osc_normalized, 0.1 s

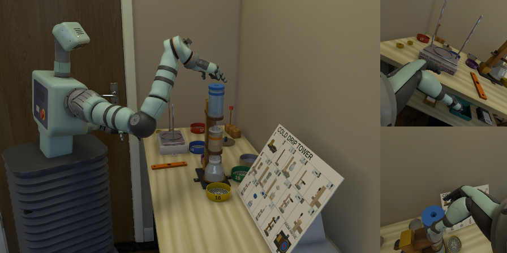R 466 -507 1256, 60 33 -73, 45 -89 -2, 52, tips 12 -6 104, 13 81 106, 5 36 62. L 334 -22 877, 8 -92 -39, -99 -13 11, 81, tips 13 10 103, 18 -89 104, 3 -90 105. Base. Camera -382 -1583 1570, 53 77 -35, 83 -56 0

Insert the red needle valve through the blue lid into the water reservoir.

[0.010, 0.006, 0.002, 0.000, 0.000, 0.000, -0.28, 0.000, 0.000, 0.000, 0.000, 0.000, 0.000, 0.000, 0.000, 0.000, 0.000, 0.000, 0.000, 0.000, 0.000, 0.000, -1.00, 0.000, 0.000, 0.000, 0.000, 0.000, 0.000, 0.000, 0.000, 0.000, 0.000, 0.000, 0.000]
